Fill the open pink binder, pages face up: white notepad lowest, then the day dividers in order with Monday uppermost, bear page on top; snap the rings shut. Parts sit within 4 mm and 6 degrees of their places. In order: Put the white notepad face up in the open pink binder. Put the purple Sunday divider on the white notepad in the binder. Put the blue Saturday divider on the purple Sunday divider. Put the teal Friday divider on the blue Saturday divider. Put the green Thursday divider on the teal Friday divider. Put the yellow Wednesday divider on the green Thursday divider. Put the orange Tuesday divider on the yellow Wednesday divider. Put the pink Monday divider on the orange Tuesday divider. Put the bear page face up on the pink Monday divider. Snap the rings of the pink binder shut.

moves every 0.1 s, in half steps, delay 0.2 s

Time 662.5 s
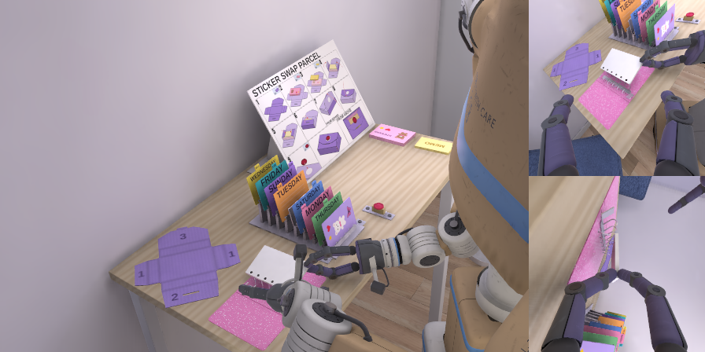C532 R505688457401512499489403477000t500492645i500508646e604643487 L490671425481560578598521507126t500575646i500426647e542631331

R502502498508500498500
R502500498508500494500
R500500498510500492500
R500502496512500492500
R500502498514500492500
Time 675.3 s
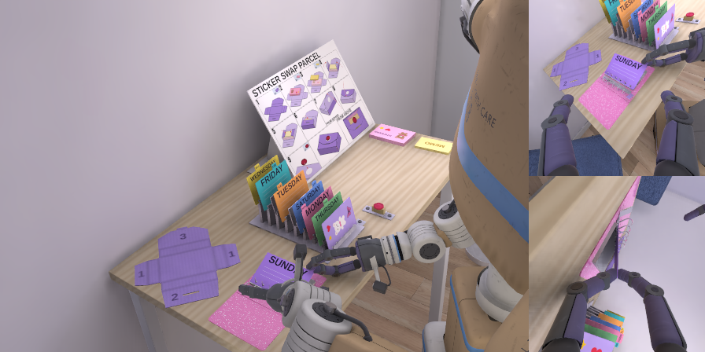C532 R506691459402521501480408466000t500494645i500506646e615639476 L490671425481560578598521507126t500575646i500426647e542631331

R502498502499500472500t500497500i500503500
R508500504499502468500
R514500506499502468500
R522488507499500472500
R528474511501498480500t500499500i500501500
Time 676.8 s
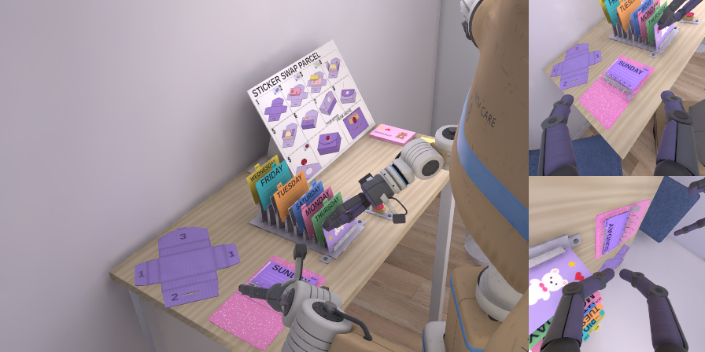C532 R517673476415548476477427436006t500488646i500512646e629631509 L490671425481560578598521507126t500575646i500426647e541631331

R500468560516464508500
R498472562516464508500
R498476562518466507500
R496480562518466509500
R496484562516464510500
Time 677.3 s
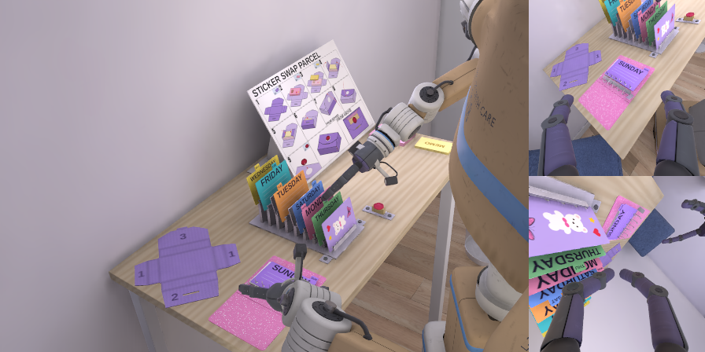C532 R517665491423547457505437423006t500488646i500512646e621616538 L490671425481560578598521507126t500575646i500426647e542631331

R496486560516464508500
R496490556518466507500
R494492554518466507500
R493496548518466507500
R495498544518464507500
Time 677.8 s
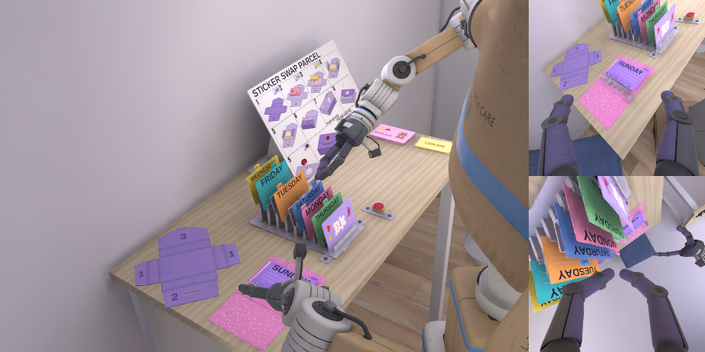C532 R515663507436550442535451420007t500488646i500512646e611600553 L490671425481560578598521507126t500575646i500426647e542631331

R495504538518464507500
R495508530516466506500
R495512518514472506500
R494516506512476506500
R492522490514474506500
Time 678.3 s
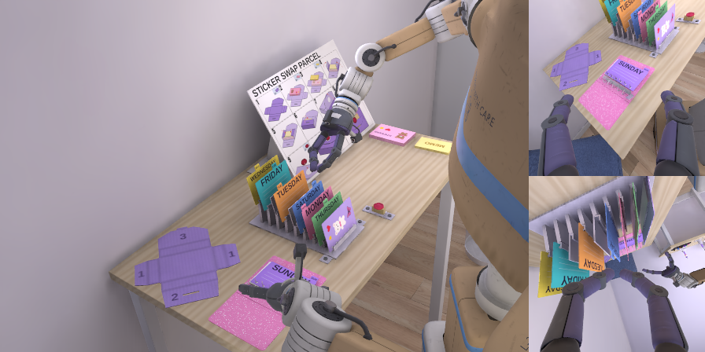C532 R514665518453556432562466429007t500488646i500512646e597596556 L490671425481560578598521507126t500575646i500426647e542631331

R491526478516472506500
R493522478512480506500
R498516484506494504500
R502508490
hold
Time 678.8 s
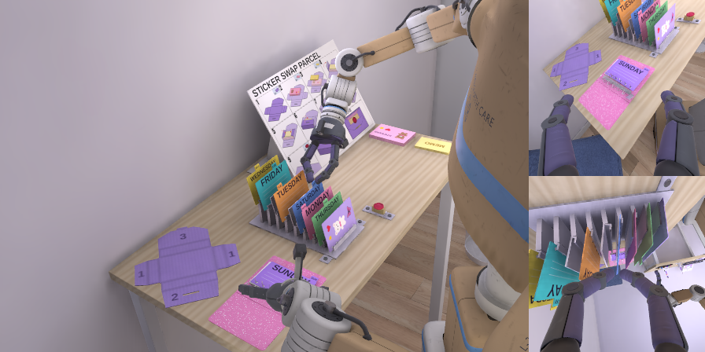C532 R512671515464561429577477441007t500488646i500512646e586600554 L490671425481560578598521507126t500575646i500426647e542631331

hold
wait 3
R502496494
hold
hold
hold
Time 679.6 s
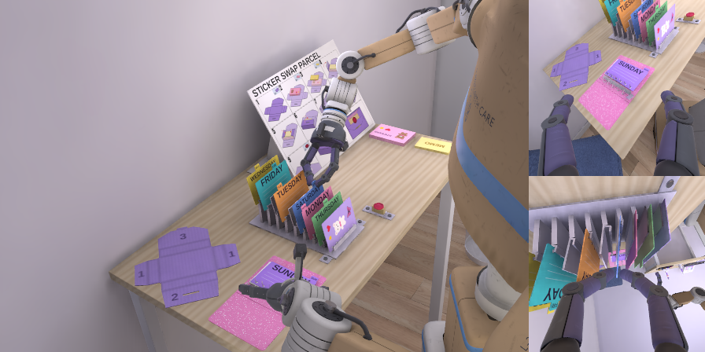C532 R512672514463561430577477440007t500488646i500512646e586601554 L490671425481560578598521507126t500575646i500426647e542631331

R504496498502500502500t500504500i500496500
hold
R504496496502500502500t500504500i500495500
R504496496502500502500t500504500i500495500
R506496496502500504500t500502499i500497498
R504494496t500507496i500489494
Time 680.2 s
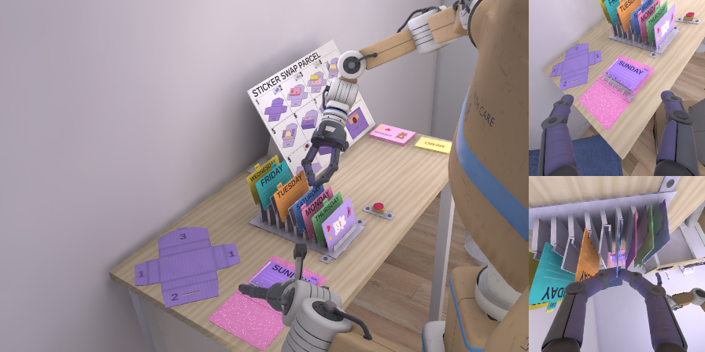C532 R512672514463562431577479440000t500492646i500508647e587601554 L490671425481560578598521507126t500575646i500426647e542631331

R502486498t500512493i500481489
R498476500t500513493i500480489
R494454504494500500500
R490432508486502502500
R488420512478504509500i500481490
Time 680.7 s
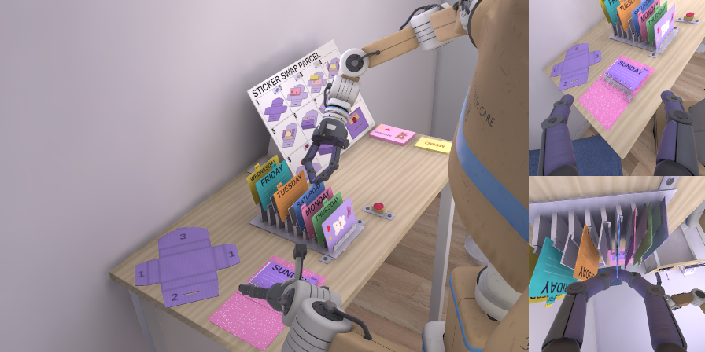C532 R512670514462562431577480439000t500494645i500506645e588599555 L490671425481560578598521507126t500575646i500426647e542631331

R488420510472508515500
R490432498472516511500
R494446486476522501500
R497462472476524497500
R499474462474528495500
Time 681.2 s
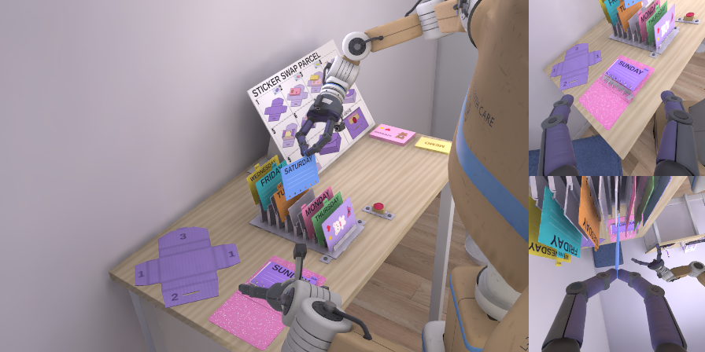C532 R508651516453545424575474439000t500494645i500506645e593594557 L490671425481560578598521507126t500575646i500426647e542631331

R501486454472530495500
R503494448474530495500
R504502442474528495500
R506510438474528495500
R506516436474530495500
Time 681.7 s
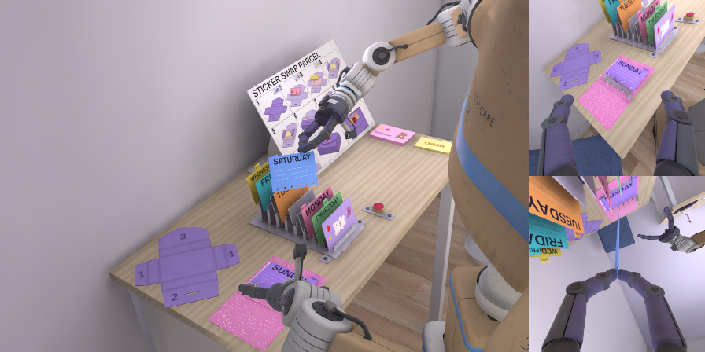C532 R507645506436531429556455430000t500494645i500506645e605600554 L490671425481560578598521507126t500575646i500426647e542631331

R506520436474530495500e542574433
R508526430474530495500
R506530430474528495500
R506536432474528495500
R504540434474528495500
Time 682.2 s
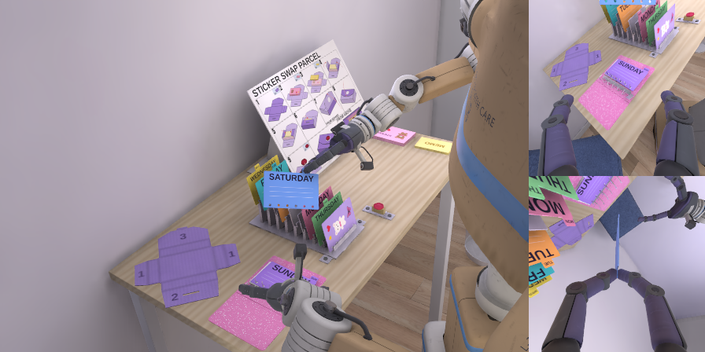C532 R507650490420519443534436431000t500494645i500506645e617619538 L490671425481560578598521507126t500575646i500426647e542631331

R502544438474528495500
R500548442476528493500
R498554446474530493500
R497556452474530493500
R493562460474530493500
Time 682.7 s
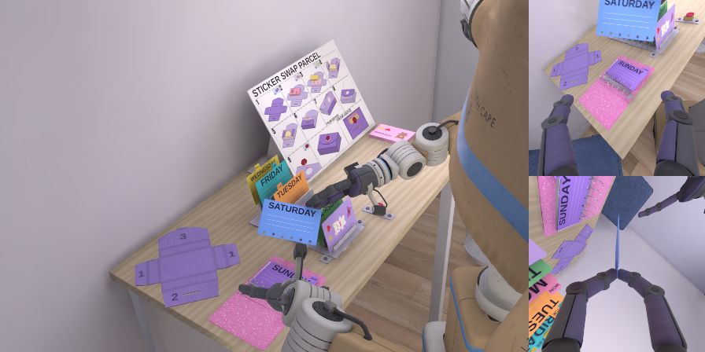C532 R507662474408512462513419443000t500494645i500506645e623633512 L490671425481560578598521507126t500575646i500426647e541631331

R491562468476528495500
R489560474476528495500
R489556480476528493500
R490548484476526493500
R494538488478524493500
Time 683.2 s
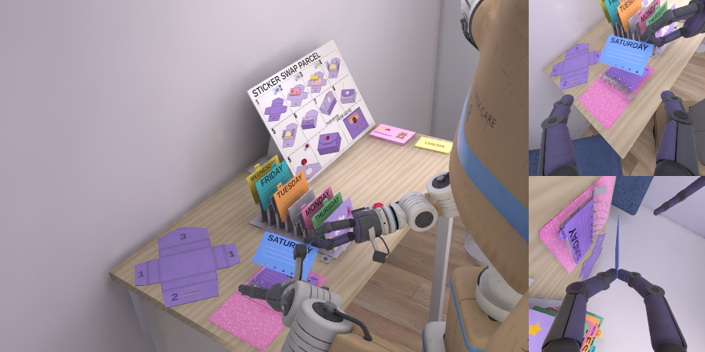C532 R505679464402511485496407463000t500494645i500506645e620639486 L490671425481560578598521507126t500575646i500426647e541631331

R498520494486514496500
R500506498496506498500
hold
R502496502
R502498502
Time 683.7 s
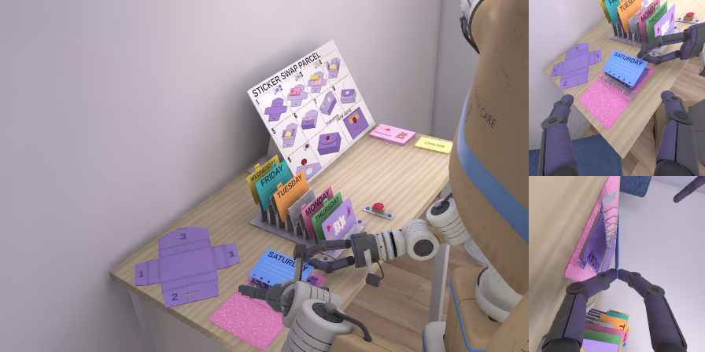C532 R503688462401514500487403479000t500494645i500506645e614639474 L490671425481560578598521507126t500575646i500426647e542631331

R502504502
R502510502502500502500
R502508500506500500500
R502502500508500496500
R502502498508500492500
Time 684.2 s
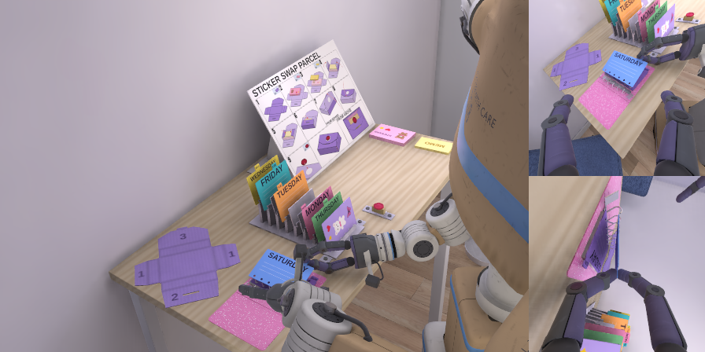C532 R503689462401514500487403478000t500494645i500506645e613639474 L490671425481560578598521507126t500575646i500426647e542631331

R500502498510500492500
R500502498510500494500
R500500500508500494500
hold
hold
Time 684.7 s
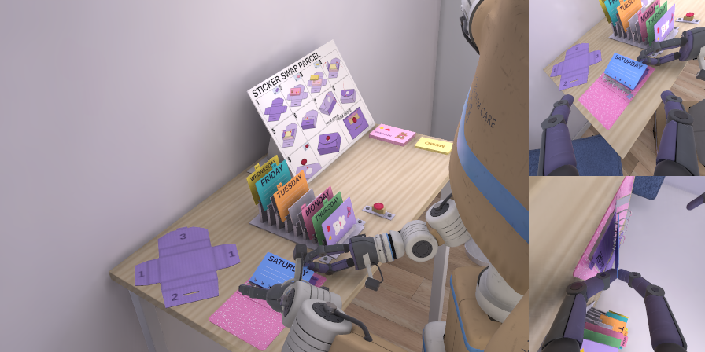C532 R503690462402519501481406471000t500494645i500506645e614639473 L490671425481560578598521507126t500575646i500426647e542631331

R502498500
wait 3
R500498502
R500498504
hold
hold
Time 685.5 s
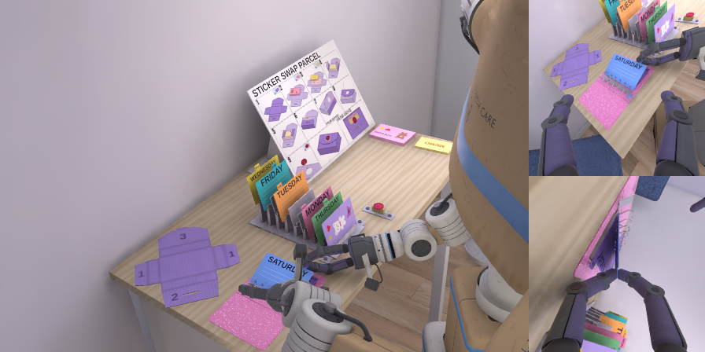C532 R502691462402521501480407469000t500494645i500506645e614639473 L490671425481560578598521507126t500575646i500426647e541631331

hold
R502496500502500498500t500506497i500490496
R502494500502500492500t500501500i500499500
R500496500499500482500t500498500i500502500e510498500
R502498500499500472500t500498500e510498504
R508500502499500468500i500501499e510498508
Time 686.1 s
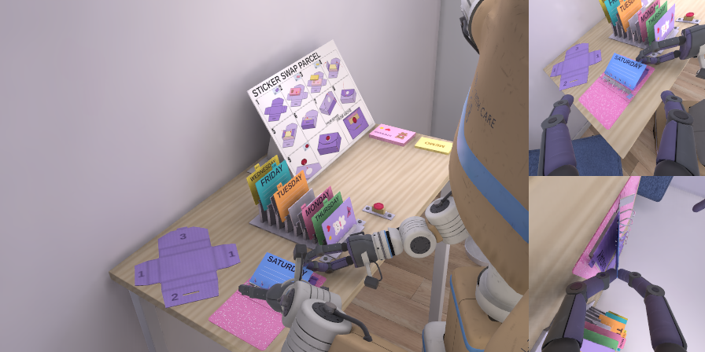C532 R502690462403525502476408468000t500493645i500507646e615639473 L490671425481560578598521507126t500575646i500426647e542631331

R514500506499502468500e510498506
R522490507499502472500e518494499
R530474509501498480500e528490499
R530462515508486492500
R527458521516474502500t500498501i500502501
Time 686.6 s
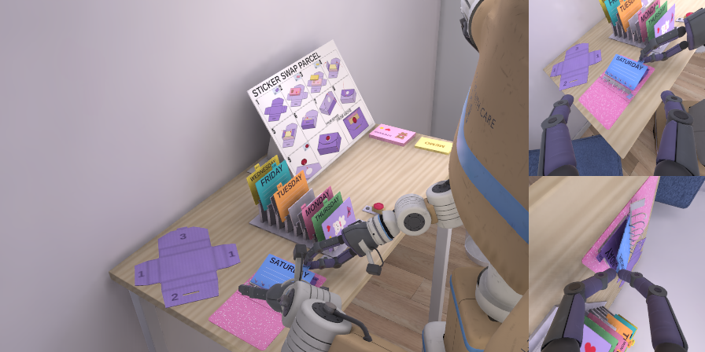C532 R506690463413550502452418469001t500491645i500509645e618638474 L490671425481560578598521507126t500575646i500426647e541631331

R523454525520470507500
R519450529520468509500t500497501i500502501
R515448536520466507500
R509450540520468507500
R503450546520468509500
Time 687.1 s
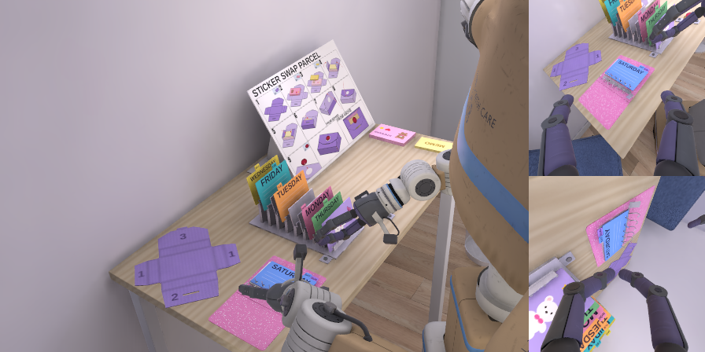C532 R512678469414549488464424446005t500489646i500510646e627636489 L490671425481560578598521507126t500575646i500426647e541631331

R497454550520468509500
R492458556520466509500
R488464560520468507500
R484468564520468507500
R480470565520466507500
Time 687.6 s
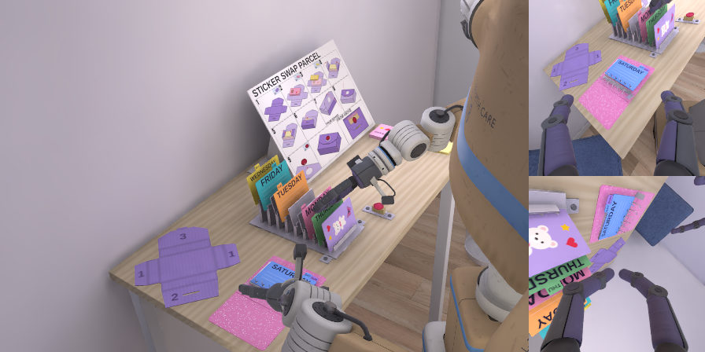C532 R511666482416546472489435425006t500488646i500511646e625630518 L490671425481560578598521507126t500575646i500426647e541631331

R478474567520468507500
R476476567520468507500
R474478567522468507500
R474480569522466507500
R472482567520466507500
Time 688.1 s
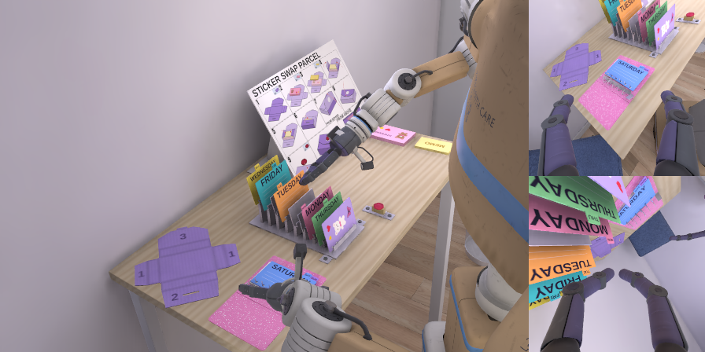C532 R505660500424548456518450415006t500488646i500511646e613614543 L490671425481560578598521507126t500575646i500426647e541631331

R472484565520468507500
R472488561522468507500
R474490557522468507500
R473492553520468507500
R475494549520468507500
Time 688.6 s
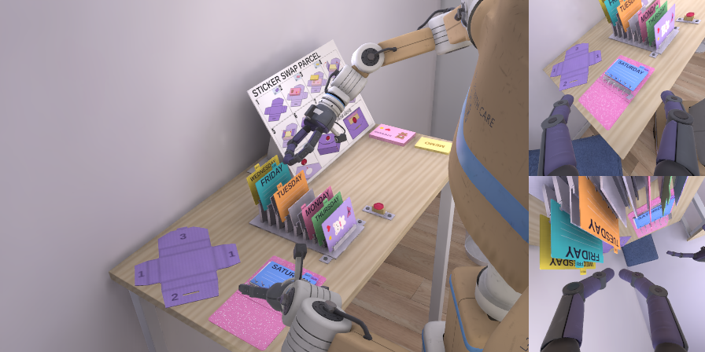C532 R497657517436552444547469417006t500488646i500511646e598603553 L490671425481560578598521507126t500575646i500426647e542631331

R477498541522468507500
R479502531522470507500
R481506521522468507500
R484512508522470507500
R490518494522482515500
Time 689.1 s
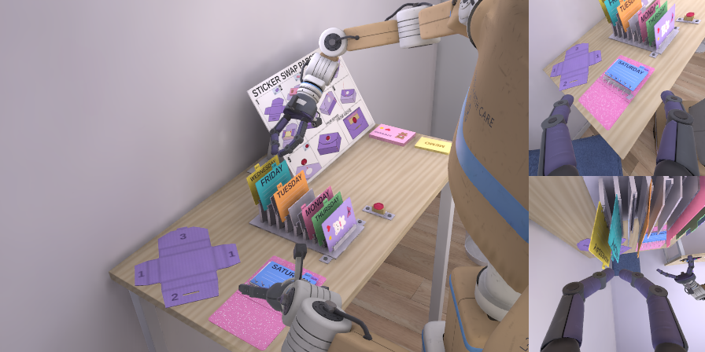C532 R491658529449559437571488431006t500488646i500511646e579598554 L490671425481560578598521507126t500575646i500426647e542631331

R495524482521494519500
R503520480512500514500
R506514484502500502500
R508506488494500492500
R508500488490502486500
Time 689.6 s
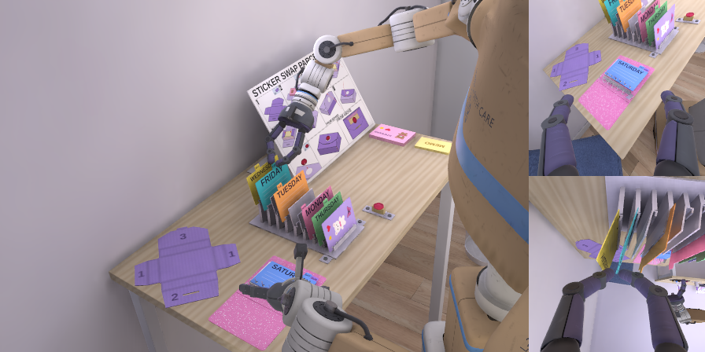C532 R490664527450563441579506439006t500488646i500511646e575599552 L491671425481560578598521507126t500575646i500426647e542631331

R508498492492502490500
R506496496
hold
hold
R502496496
hold
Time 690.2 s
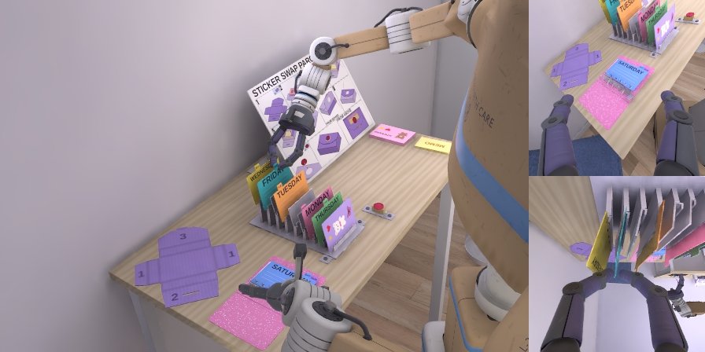C532 R491665525454563438579497438006t500488646i500511646e572599551 L490671425481560578598521507126t500575646i500426647e542631331

R502496494
R504496492
R504498494
hold
R502496498
hold
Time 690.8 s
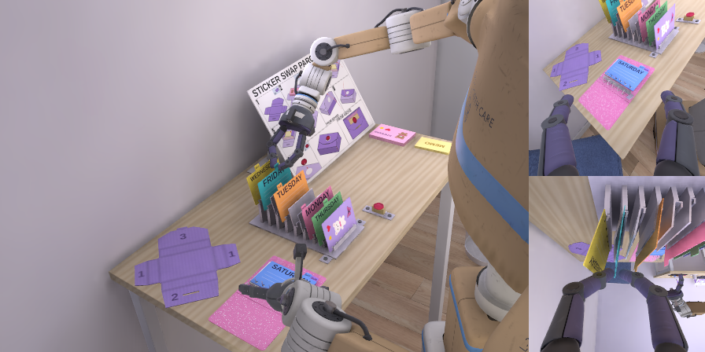C532 R491665525454563437579497438006t500488646i500511646e572600551 L490671425481560578598521507126t500575646i500426647e542631331

hold
Re494490504
Re496478510
Re498476510
Re496478508
Re492478508
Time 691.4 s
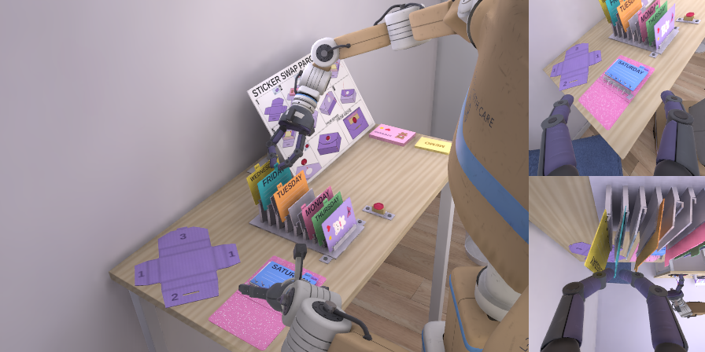C532 R491665525454563437579497439006t500488646i500511646e573597552 L490671425481560578598521507126t500575646i500426647e542631331

Rt500505500i500496500
R504496498500500498500e490490502
R504496496498500496500t500505500i500496500e488492498
R502494496496500496500t500504500i500496500
R502496496496500496500t500505498i500493497
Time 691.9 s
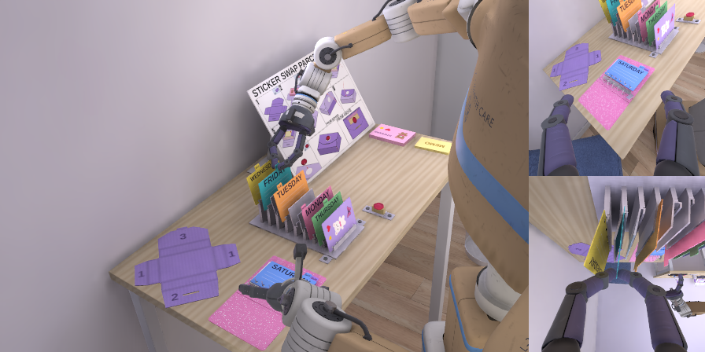C532 R491665525455563437579496439000t500492646i500508646e572592554 L490671425481560578598521507126t500575646i500426647e542631331

R502496498498500496500t500510494i500485492
R502494498498500496500t500514491i500478487
R498490502494500492500t500514492i500480488
R492480506490500488500i500480489
R484456510486500488500
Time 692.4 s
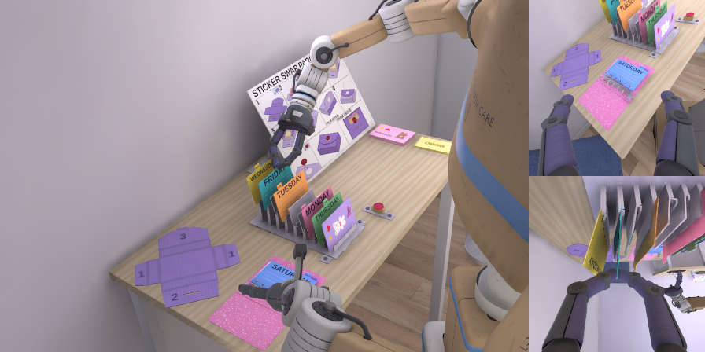C532 R491665525457563435579490439000t500494645i500506646e570592554 L490671425481560578598521507126t500575646i500426647e542631331

R482434513482502493500
R484420512476504503500
R486418510470508513500
R492432496472514511500
R497448478474520501500
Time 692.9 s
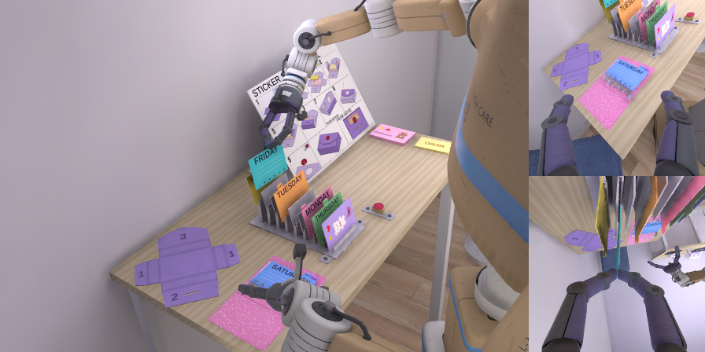C532 R486650528458552426577477440000t500494645i500506645e561587551 L490671425481560578598521507126t500575646i500426647e542631331

R503464464476526497500
R505478454476528495500
R508488444474530495500
R510500434474528495500
R512508426474530495500e566562482
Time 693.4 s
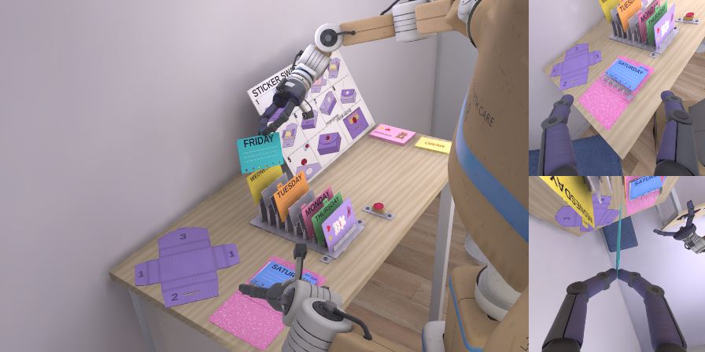C532 R485640521442536426563461432000t500494645i500506645e576594555 L490671425481560578598521507126t500575646i500426647e542631331

R514516420474530497500
R518524419474530497500
R520528415472530495500
R520534413472530493500
R520538417474528495500
